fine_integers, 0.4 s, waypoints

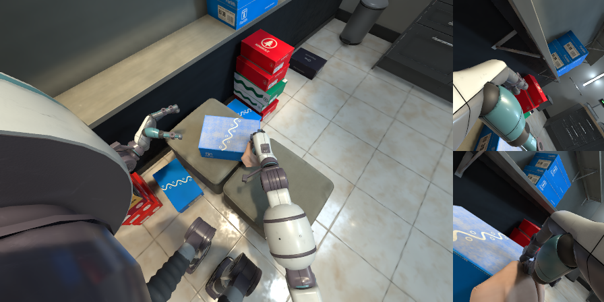R 601 159 524, 44 39 -81, 62 52 59, 0, tips 20 52 151, 32 66 155, 5 63 153. L 410 434 649, 78 -63 -2, -63 -78 3, 119, tips 21 13 152, 30 -130 154, 6 -130 154. Base. Head 37 65. Camera 225 37 1208, 34 26 -91, 61 -79 0
60056,15857,52390,11595,25150,8249,0,2036,5233,15140,3188,6552,15531,502,6319,15327,41013,43427,64855,18545,-6188,17874,11900,2135,1348,15195,2993,-12955,15362,578,-13005,15449,0,0,0,6531,11359

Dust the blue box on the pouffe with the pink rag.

58832,14905,51837,11584,25173,8117,0,2519,7719,14040,2872,4389,14541,649,5367,14882,41070,43439,64816,18551,-6183,17865,11900,2135,1348,15195,2993,-12955,15362,578,-13005,15449,1,-2,0,6531,11359
